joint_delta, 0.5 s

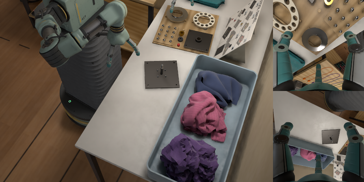R joints 116 38 -86 102 -114 132 110, 443 -181 1117, 0 0 -100, 0 100 0, 142, tips 0 -82 147, 71 41 147, -71 41 147. L joints 110 77 -110 105 -120 108 -100, 411 466 925, 0 0 -100, -5 -100 0, 142, tips 0 82 147, 71 -41 147, -71 -41 147. Torso joints 314. Base. Camera 1000 -848 2110, -32 45 -83, 83 55 -2

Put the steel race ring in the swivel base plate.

R500500499500500500499500 L385533480474515340514500 B500500500
